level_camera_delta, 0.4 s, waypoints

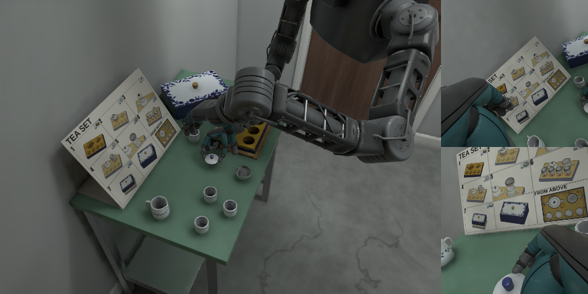R -35 927 846, -24 60 -76, -95 1 31, 29, tips 15 16 124, 15 75 126, 6 44 64, -10 42 57. L -17 555 567, 0 100 5, 77 3 -64, 96, tips 15 12 123, 21 -106 124, 4 -106 125, -13 -107 122. Base. Camera 970, 0 72 70, 100 0 0

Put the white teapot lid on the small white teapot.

R536458577500496500485t501513498i501487498m500501499r500500499 L500500500 B500500500
